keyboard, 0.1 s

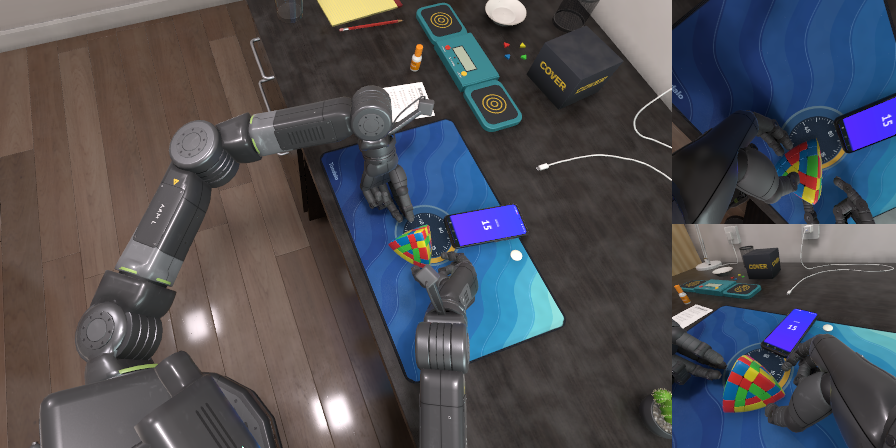R 198 757 265, -29 74 60, 90 0 44, 31, tips 15 15 124, 15 79 125, 6 43 74, -10 41 66, -22 39 59. L 151 742 361, 43 48 -77, 15 -88 -46, 30, tips 15 -25 124, 24 -69 125, 7 -69 125, -10 -40 66, -21 -39 59. Camera 801, 2 91 41, 100 -2 0

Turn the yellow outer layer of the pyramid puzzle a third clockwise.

R> s1 q1 x1 L> d1 k1 e1
